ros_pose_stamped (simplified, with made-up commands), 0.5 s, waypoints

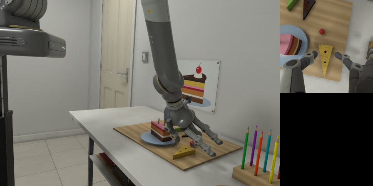R 661 17 68, 38 31 -87, 67 -74 3, 55, tips 0 -40 175, 30 125 157, 0 38 178, -30 125 157. Base. Camera 403 -747 365, 8 99 -15, 100 -8 6
pose: {position: {x: 0.6609, y: 0.0168, z: 0.0678}, orientation: {x: -0.902, y: -0.350, z: -0.243, w: 0.076}}
gripper: {position: 0.0550}
thumb: {thumb_x: 0.0000, thumb_y: -0.0404, thumb_z: 0.1754}
index: {index_x: 0.0303, index_y: 0.1246, index_z: 0.1567}
middle: {middle_x: 0.0000, middle_y: 0.0380, middle_z: 0.1780}
ring: {ring_x: -0.0303, ring_y: 0.1247, ring_z: 0.1566}
base: {forward: 0.0000, left: 0.0000, turn_left: 0.000}

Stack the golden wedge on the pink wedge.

pose: {position: {x: 0.6610, y: 0.0186, z: 0.0353}, orientation: {x: -0.901, y: -0.350, z: -0.244, w: 0.076}}
gripper: {position: 0.0553}
thumb: {thumb_x: 0.0000, thumb_y: -0.0403, thumb_z: 0.1755}
index: {index_x: 0.0303, index_y: 0.1245, index_z: 0.1566}
middle: {middle_x: 0.0000, middle_y: 0.0384, middle_z: 0.1781}
ring: {ring_x: -0.0303, ring_y: 0.1246, ring_z: 0.1564}
base: {forward: -0.0001, left: 0.0000, turn_left: 0.000}
